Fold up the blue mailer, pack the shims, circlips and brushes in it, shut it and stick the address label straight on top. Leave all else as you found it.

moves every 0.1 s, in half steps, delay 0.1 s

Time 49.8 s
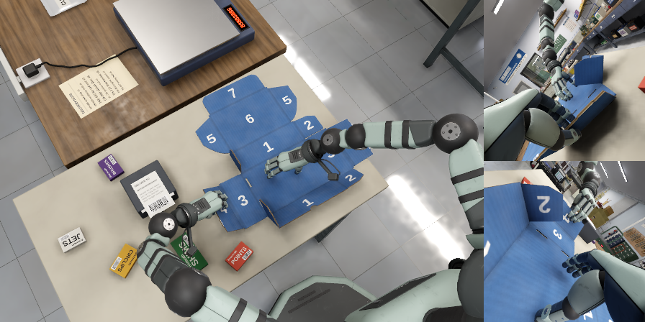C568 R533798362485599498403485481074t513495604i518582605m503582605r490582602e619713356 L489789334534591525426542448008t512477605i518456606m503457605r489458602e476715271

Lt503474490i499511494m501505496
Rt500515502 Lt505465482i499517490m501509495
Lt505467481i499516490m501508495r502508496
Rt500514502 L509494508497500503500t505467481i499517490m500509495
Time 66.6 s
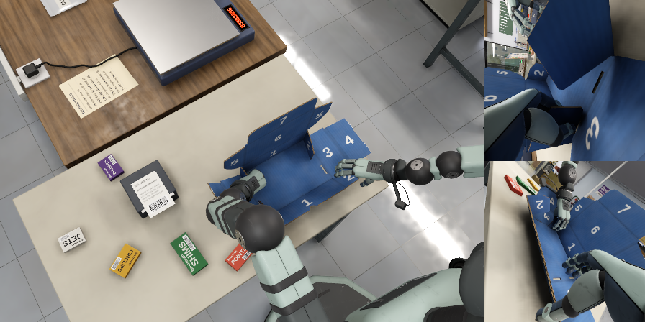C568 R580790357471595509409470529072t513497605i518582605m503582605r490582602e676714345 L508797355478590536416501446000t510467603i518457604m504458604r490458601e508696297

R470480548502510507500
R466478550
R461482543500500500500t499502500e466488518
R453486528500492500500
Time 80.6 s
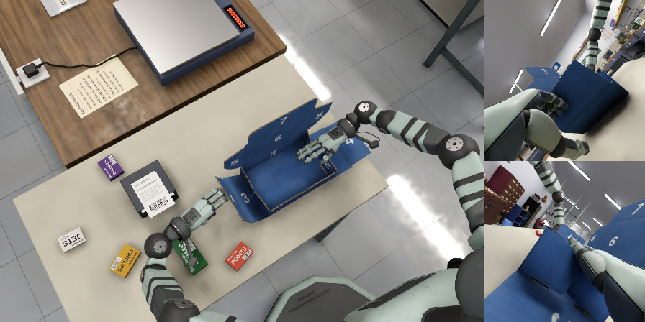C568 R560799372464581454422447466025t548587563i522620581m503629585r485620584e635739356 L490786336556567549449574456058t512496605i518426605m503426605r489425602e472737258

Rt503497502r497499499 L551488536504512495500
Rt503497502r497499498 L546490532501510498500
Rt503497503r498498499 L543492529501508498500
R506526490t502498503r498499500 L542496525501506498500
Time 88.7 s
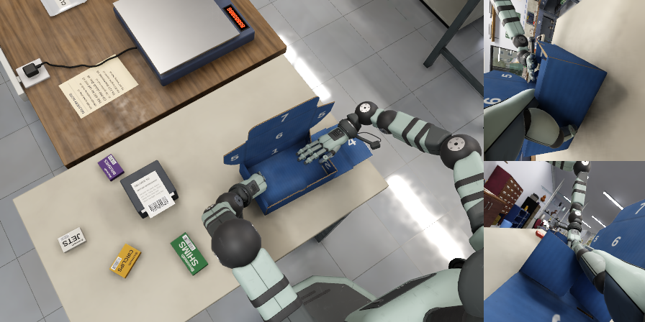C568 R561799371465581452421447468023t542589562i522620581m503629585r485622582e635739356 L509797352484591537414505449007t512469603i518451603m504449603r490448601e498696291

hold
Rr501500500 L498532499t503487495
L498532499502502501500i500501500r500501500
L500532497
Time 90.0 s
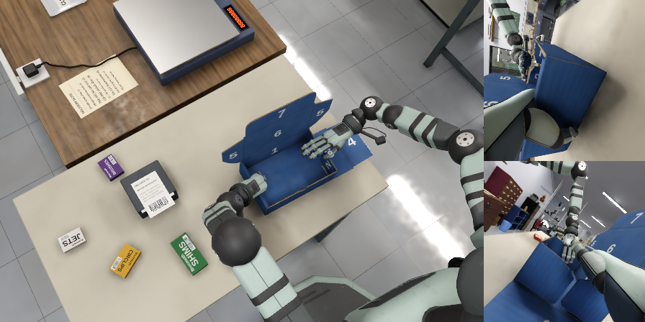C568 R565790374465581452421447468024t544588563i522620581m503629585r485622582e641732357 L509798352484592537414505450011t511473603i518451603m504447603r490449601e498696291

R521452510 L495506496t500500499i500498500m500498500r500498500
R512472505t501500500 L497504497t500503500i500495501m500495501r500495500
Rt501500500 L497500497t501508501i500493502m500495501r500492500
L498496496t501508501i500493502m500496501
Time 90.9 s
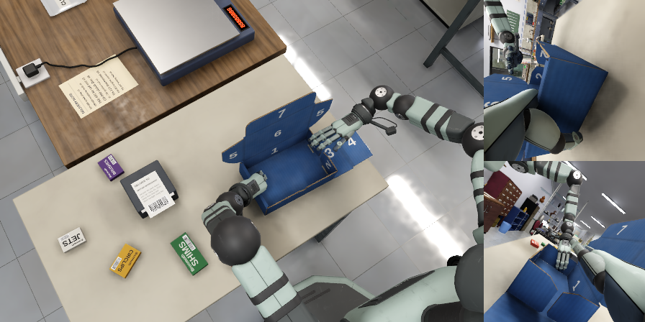C568 R567783376465581452421447468025t547587563i522620581m503629585r485622582e644727357 L509797352483591537414505450030t512482605i518440605m504440605r490439602e498695290

L498498496
R502498494 L497498495i500499501
hold
hold
hold
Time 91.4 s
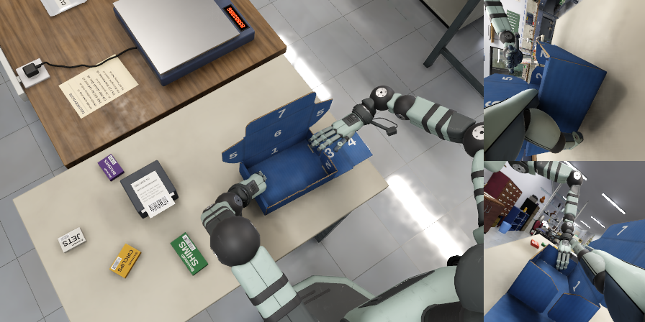C568 R568783375465581452421447468025t547587563i522620581m503629585r485622582e645727357 L508796352483591538414505450030t513482605i518439606m504440605r490439602e498695290

hold
Rt507495503i499497504m500499502
Rt519475516i498488512m500491509r501496504
Rt513450531i496478518m500480515r502488511
Rt486430538i496478516m500469516r504480516
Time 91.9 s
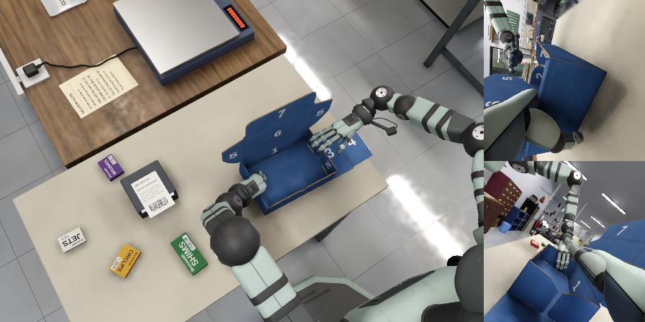C568 R568783375465581452421447468036t563565578i520609593m503619595r486617587e645727357 L508796352483591537414505450030t513482605i518439606m504440605r490439602e498695290

Rt454427527i497481511m500471511r504477515
Rt454449511i499488506r502481509
Rt472472499m500492501r501489504
Rt489489497r500495501
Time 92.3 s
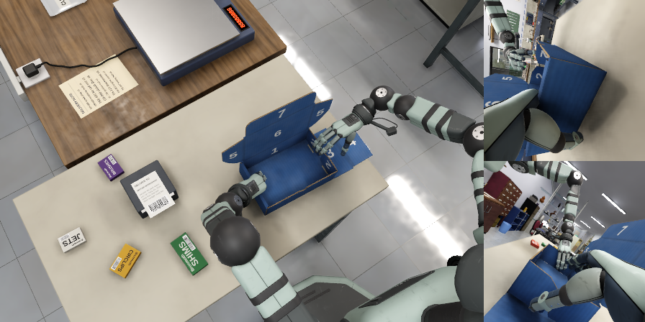C568 R568783375465581452421447468080t519494605i518590604m503590605r489592601e645727357 L509797352483591537414505450030t513482605i518439606m504440605r490439602e498695290

R503498497500502500500t494501500i500498501m500498500r500497501 L500498497
R519492506506508502500t496507501i500496501m500495500r500494500 L498486496500504494500
R538484517510516503500t498510501i500492501m500492500r500491500 L498474496498508487500
R556478527515524507500t499511500i500491500m500490500r500490500 L498462496495510485500
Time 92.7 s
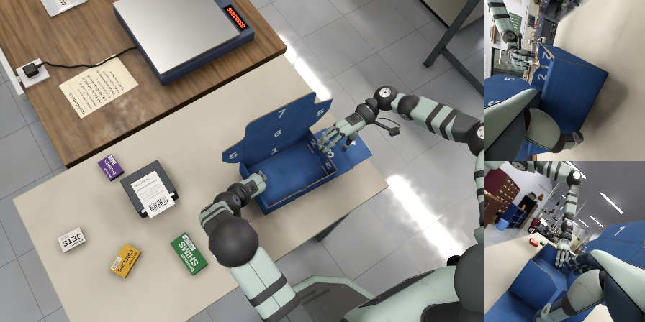C568 R572782378462582458420448471074t513498605i518584605m503585605r489585602e651724356 L508794352489592537413508452030t513482605i518439606m504440605r490439602e496694288

R566478533518530507500t500511500i500490500m500490500r500490500 L500454497490508484500
R568484537518530507500t500510500i500490500m500489500r500489500 L499444504482502484500
R563492538516530509500t500510500i500490500m500489500r500489500 L503438508474496488500
R558514539513530509500t500511500i500489500m500489500r500489500 L509450508478494492500
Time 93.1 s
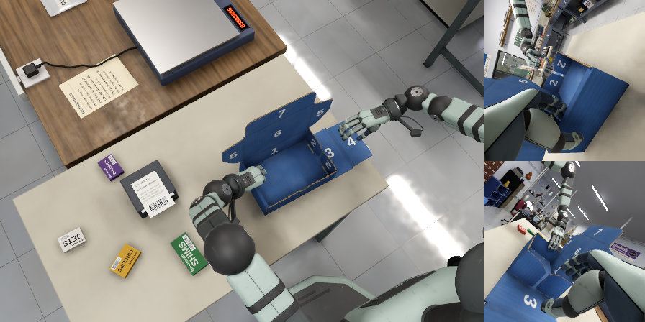C568 R585779387449583479418446483048t513511605i518571605m503571605r489571602e666720351 L509782352499597524413512452030t513482605i518439606m504440605r490439602e496689286

R551532539512530508500t500510500i500489500m500489500r500489500 L520468507488494495500
R540540534510526506500t500499500i500495500m500495500r500494500 L540486508497494497500
R531536529508520506500t500504499i500497500r500494500 L560496509504492501500
R518522516505512504500t500500499m500499500r500499500 L570506510507490504500
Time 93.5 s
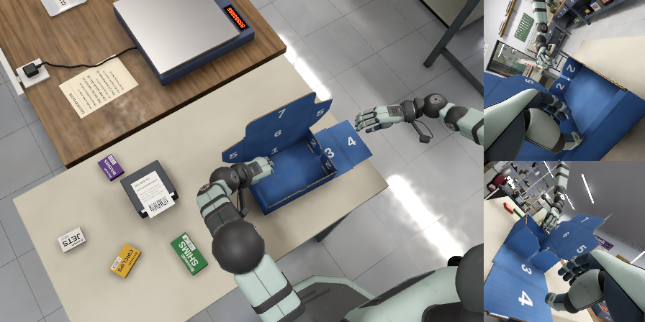C568 R594787395442581495419442495033t513517605i517562605m503562605r489561602e672726348 L517778354500598521416511447030t513482605i518439606m504440605r490439602e501685287

Rt500504500i500496500m500495500r500497500 L569512509507490504500
Rt500504499i500496499m500498499 L556522506506492502500
Rt500499500i500499500m500499500r500499500 L537538503504494501500
Rt500499500r500499500 L518554500
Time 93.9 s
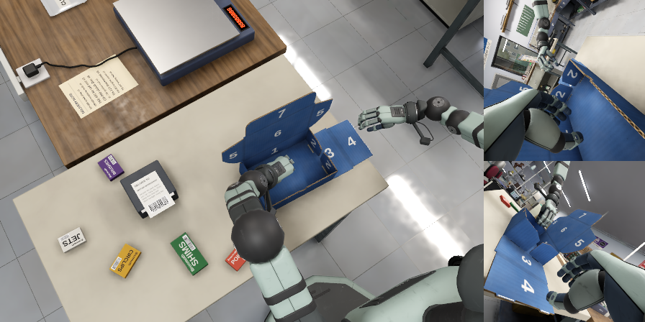C568 R595787396441581497419441496025t513521604i517558605m503560605r489559602e672727348 L530784357497597525419512442030t513482605i518439606m504440605r490439602e508686291

Rt500506499i500497499m500498500 L507566498
Rt500499500i500499500m500499500 L501564498
Rt500500501 L500554497
Rt500506499i500497500m500498500 L498532496502500501500
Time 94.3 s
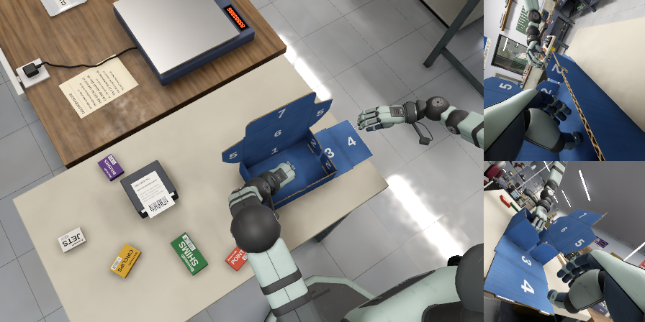C568 R595788396441581497419441496025t513521604i517558605m503559605r489558602e672727348 L531797357497597525419512442030t513482605i518439606m504440605r490439602e507696296

Rt500499500i500501500m500501500
Rt500499500i500501500m500499500
L498508499
Lt502501500
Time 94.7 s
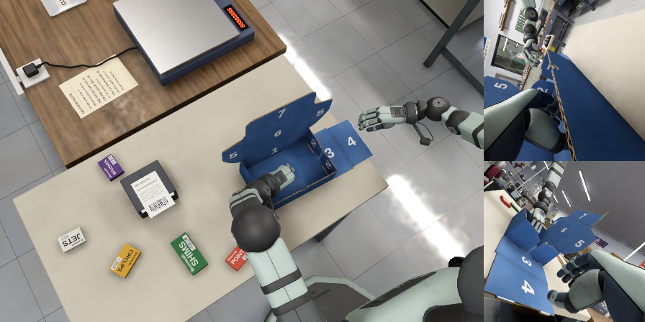C568 R595787396441581497419441496024t513522604i517558605m503558605r489558602e672727348 L531798357496597526419512442030t511481604i518439606m504440605r490439602e507696297

hold
hold
R497498500 Lt503501500
Lt503501501
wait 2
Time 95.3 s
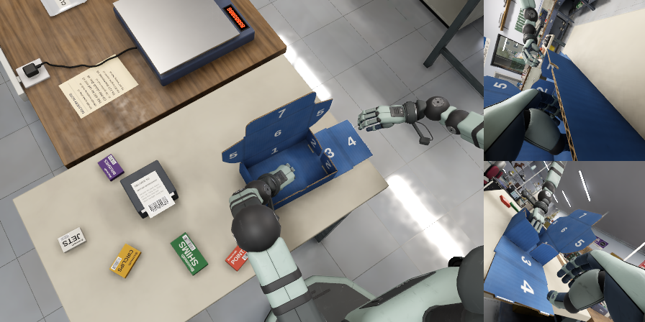C568 R595787396441581497419441496024t513521604i517558605m503557605r489558602e672727348 L531798357496597526419512442030t512482604i518439606m504440605r490439602e507696297

L498510496t503501501
L498516496
L498522496
L497528497
R497500500 L497530497t504501501
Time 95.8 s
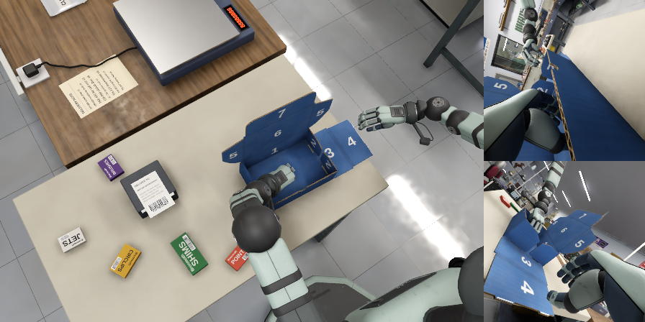C568 R595787396441581497419441496024t513521604i517558605m503557605r489558602e671727348 L531798357495596526419512442030t511482604i518439606m504440605r490439602e507697297

hold
Lt505501501
Lt506501501
hold
R497510503500502503500 L497530497t506502501
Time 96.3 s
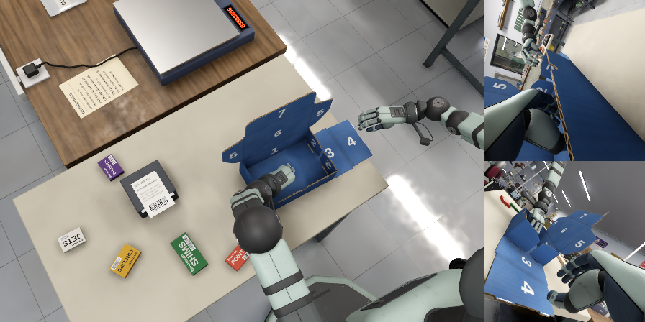C568 R595787396441581497419441496024t513521604i517558605m503557605r489558602e671727348 L531798357495596526419511442030t511482604i518439606m504440605r490439602e508697297

R499530504500504506500 L497532497t507502501
R500548506499506510500 L497534497
R502556507498508512500 Lt507502502
R499554504499506510500 Lt508502502
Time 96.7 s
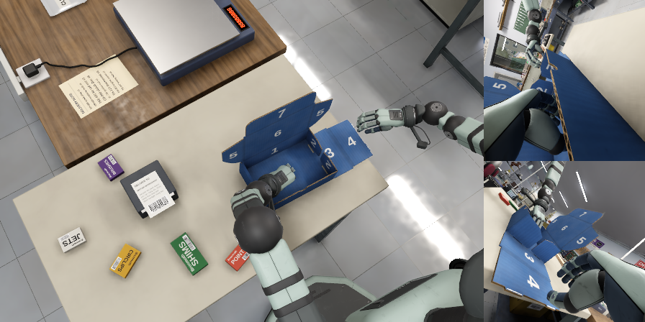C568 R595794396437578499422437498024t513521604i517558605m503557605r489558602e669737348 L531798357494596526419511442030t511482604i518439606m504440605r490439602e508697297

R494540500501504508500
R485524495
R475510492500502500500e501504498 Lt508501501
R471502488
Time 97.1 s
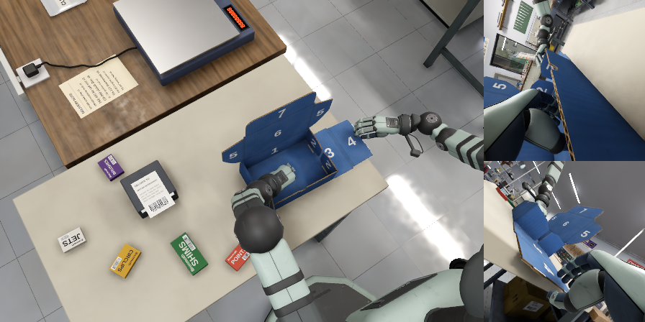C568 R594801396433574501426433500024t513521604i517558605m503557605r489558602e667744347 L531798357494596526419511442030t511482604i518439606m504440605r490439602e508697297

R475496489 Lt509501501
R484488494 L497534497t509502502
R491478498
R493466499500498497500 Lt509502502
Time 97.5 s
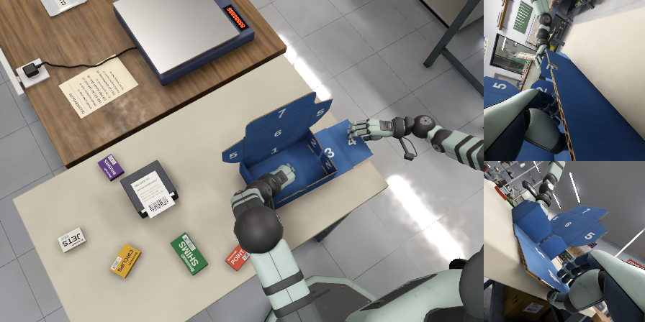C568 R590799394433575501425433501024t512521604i517558605m503557605r489558602e668740348 L531798357494596526419511442030t512482604i518439606m504440605r490439602e508697297

R491458498499494492500
R484450494500490487500
R475438489499486483500
R466432481500484482500
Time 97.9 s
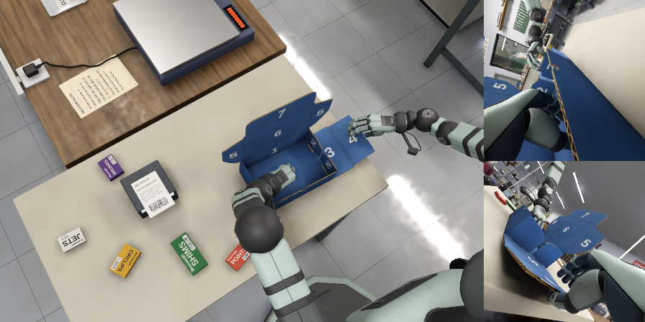C568 R588790392439579498421439496024t512520604i517558605m503557605r489558602e670728349 L531798357494596526419511442031t512482605i518439606m504440605r490439602e508697297

R459430478501484480500 Lt509501500
R451434474501484480500
R442440469503486481500
R436448464503486481500t501502500
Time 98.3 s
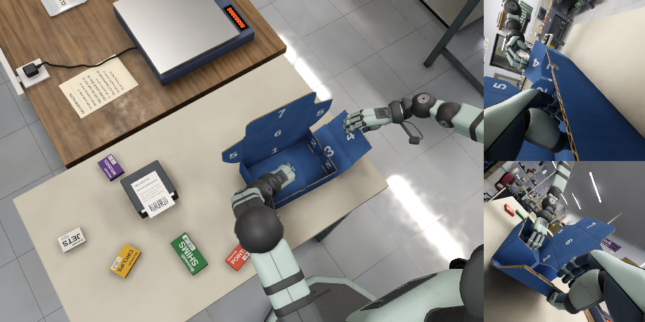C568 R579775386451587492414451486025t512520604i517558605m503557605r489558602e666713351 L531798357494596526419510442030t513482604i518439606m504440605r490439602e508697297

R433458461503486481500e460456510
R435470463503486484500
R444482468503488487500t502503500
R460490479503492490500
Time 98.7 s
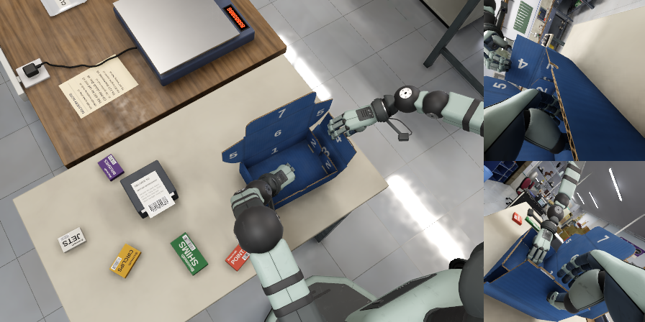C568 R566767378463593490411462476025t512520605i517558605m503557605r489558602e657705353 L531798357494596526419511442030t513482604i518439606m504440605r490439602e508697297

R479496490501496496500
hold
Rt501502500
hold
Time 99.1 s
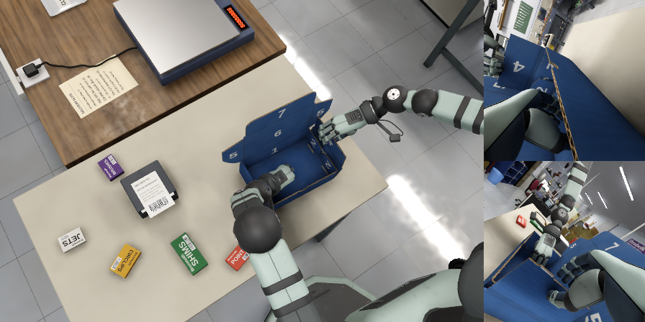C568 R563766375467594490410465473023t513522605i517558605m503557605r489558602e655703353 L531798357494596526419511442030t513482604i518439606m504440605r490439602e508697297

hold
Rt501501500
R499504504
R498504506 Lt509502502
hold
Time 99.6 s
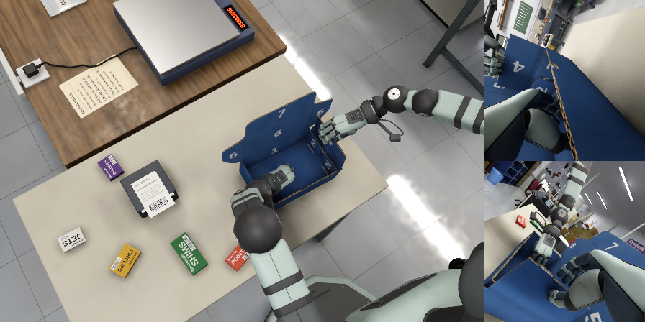C568 R563766376467594490410465473023t513522605i517558605m503557605r489558602e655704353 L531798357494596526419511442030t513482604i518439606m504440605r490439602e508697297

Rt499500500
hold
R500502503t499499499m500501500r500501500
R512500513t499495499i500504500m500504500r500504500
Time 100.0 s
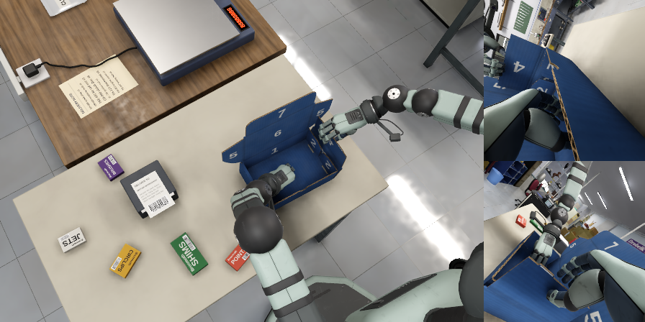C568 R563766376467594490410465473024t513521605i517558605m503558605r489558602e655704353 L531798357494596526419511442030t513482605i518439606m504440605r490439602e508697297

R529496527t499491499i500507500m500508500r500508500
R549496542498502499500t500487499i500510500m500510500r500510500
R566502549500504497500t500485499i500511500m500511500r500511500
R578514551501506498500t501485499i500510500m500510500r500510500 Lt508503500
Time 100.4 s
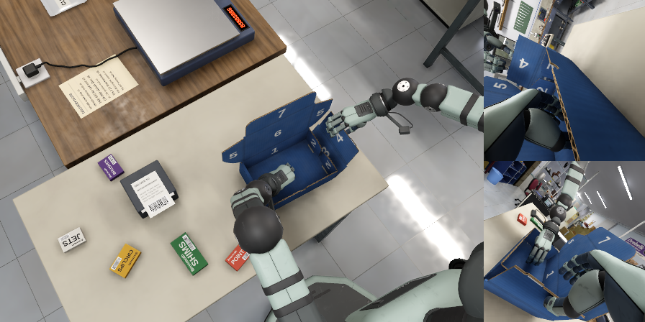C568 R573766384467594491410466474048t512508604i518568605m503568605r489569602e659704352 L531798357494596526419511442030t513482605i518439606m504440605r490439602e508697297

R582526549500508500500t500494500
R582532549500508500500t500501501r500503500
R577530545500506500500
R565528537500506500500
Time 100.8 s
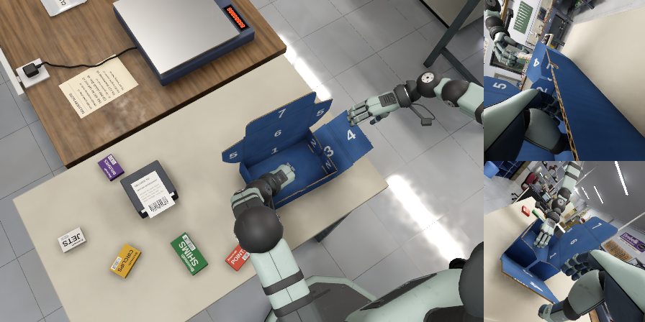C568 R592771394466594493408465479059t512503604i518574605m503575605r489575602e666708350 L531798357494596526419511442031t513482604i518439606m504440605r490439602e508697297

R548524527499504502500
R530530518498504509500
R511540509497502516500
R500554503495500525500 Lt508502502
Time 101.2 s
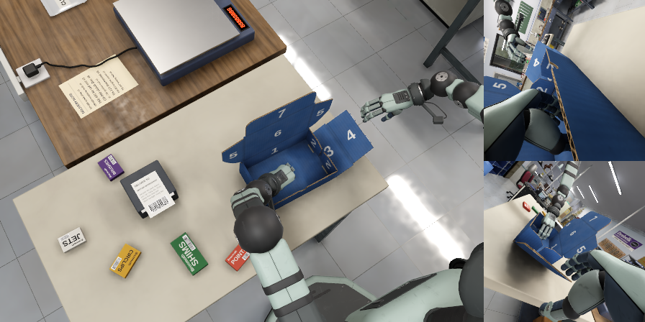C568 R599778398460591492410459482058t512503604i518574605m503575605r489575602e668715350 L531798357494596526419511442030t513482604i518439606m504440605r490439602e508697297

R496564502492500530500
R494558500495500527500 Lt508501502
R491544498497500521500
R478524492497496516500
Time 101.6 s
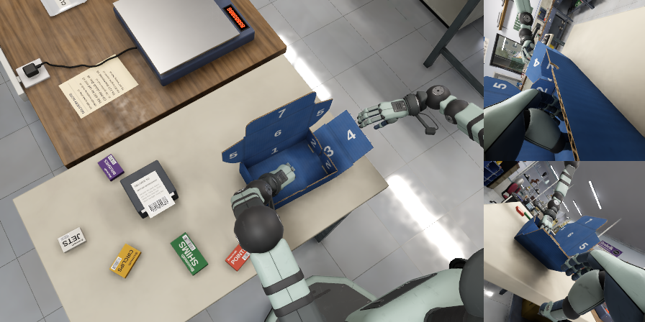C568 R598789398442581489421441484058t513504604i518574605m503575605r489575602e666733350 L531798357494596526419511442030t513482605i518439606m504440605r490439602e508697297

R465506486497492513500
R455490482496488517500
R450480481492486525500
R450474481489486528500
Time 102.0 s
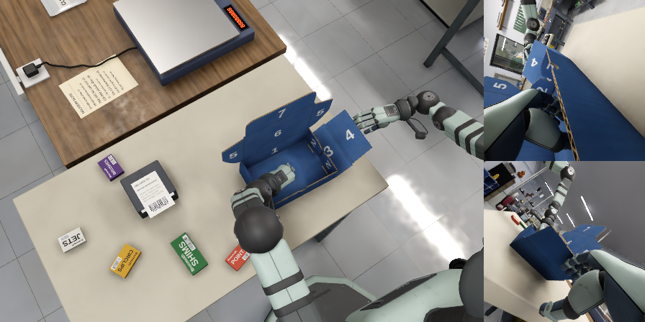C568 R589787393433571481431430480058t513504604i518574605m503575605r489575602e661741350 L531798357494596526419511442030t513482605i518439606m504440605r490439602e508697297

R452472483489486528500
R452476483492486525500
R449482480493486518500
R447484479495484512500 Lt508501500
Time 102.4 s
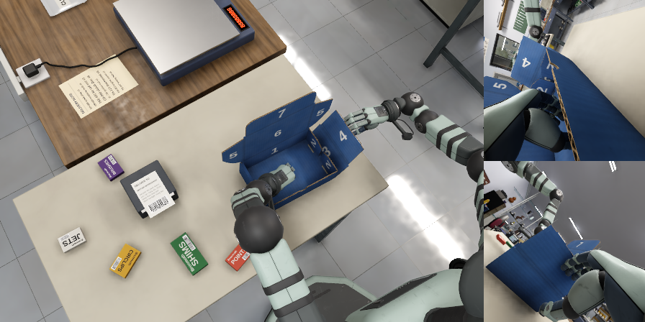C568 R578781389424557469447418478058t513504604i518574605m503575605r489575602e653749350 L531798357494596526419511442030t513482605i518439606m504440605r490439602e508697297

R449488480496484507500
R452494480497488503500
R453500481499492502500
R457506482500494500500
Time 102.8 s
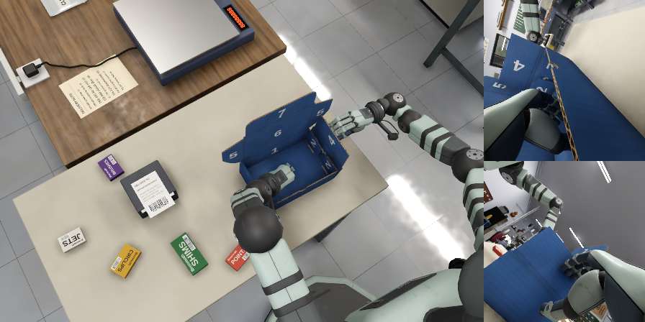C568 R568779384425553461453415475058t513504604i517574605m503575605r489575602e646750351 L531798357494596526419511442030t513482604i518439606m504440605r490439602e508697297

R460512482501496498500
R463518482503496497500
R468522486502498494500
R478520489 Lt508501502
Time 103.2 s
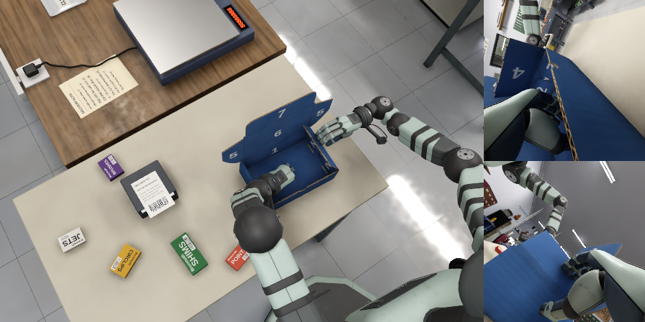C568 R561782380427555459452417473059t513504604i517575605m503575605r489575602e641751352 L531798357494596526419511442030t513482604i518439606m504440605r490439602e508697297

hold
R496506499
Rm500500501
hold
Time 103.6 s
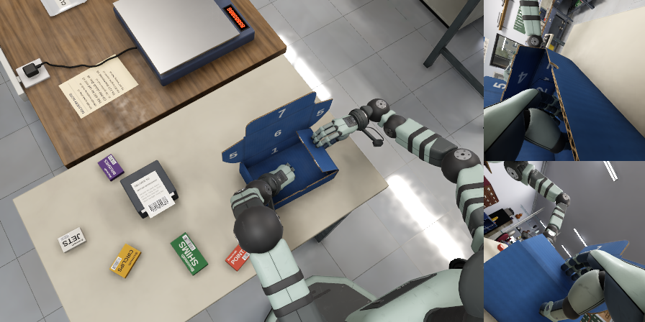C568 R560783379427555460452417473058t513504604i517575605m503575605r489575602e641751352 L531798357494596526419511442030t513482604i518439606m504440605r490439602e508697297

R494504500502500494500t500504500i500496500m500497501r500497500
R487504497510500482500t500506500i500494500m500495500r500495500
R485506495515500473500m500495500r500495500
R488508498516500469500t500505500i500495500m500495500r500495500
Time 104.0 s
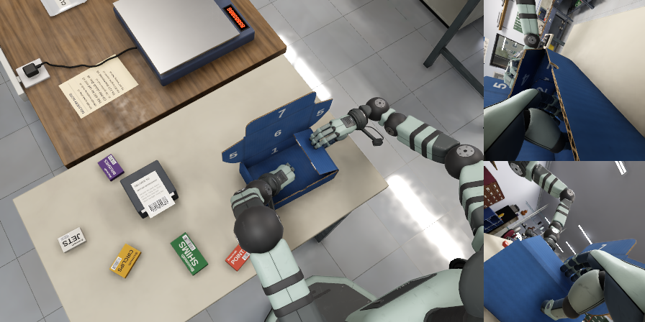C568 R559784378434565463443424467049t513508604i517570605m503571605r489571602e642744354 L531798357494596526419511442030t513482604i518439606m504440605r490439602e508697297

R491510498517500467500t500505500i500495500m500495500r500495500
R493510499517500467500t500505500i500501500m500501500r500495500
R494512500516500469500t500504500i500502500r500495500
R494512500516500469500t500504500r500495500e491440508 Lt507501501
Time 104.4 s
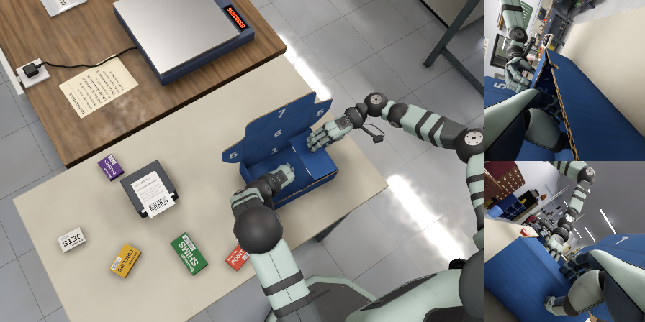C568 R558786378451583473428444459043t513514604i517569605m503570605r489565602e641729357 L531798357494596526419511442030t513481604i518439606m504440605r490439602e508697297

R494514500516500469500t500504500r500499500
R496516499516500469500t500504500
R494518500516500469500t500504500r500501500
R496520502516500469500
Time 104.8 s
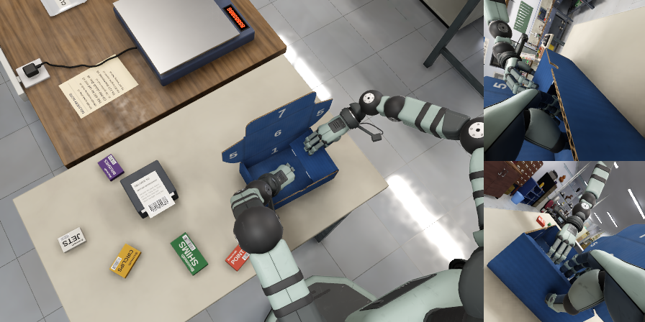C568 R558788378471594484418467454039t513518604i517569605m503570605r489566602e637717358 L531798357494596526419511442029t512481604i518439606m504440605r490439602e508697297

R496524502519502469500t500503500 Lt507502501
R496526502520502470500t500503500
R499522504519500477500t500503500
R500518506516500490500t500503500
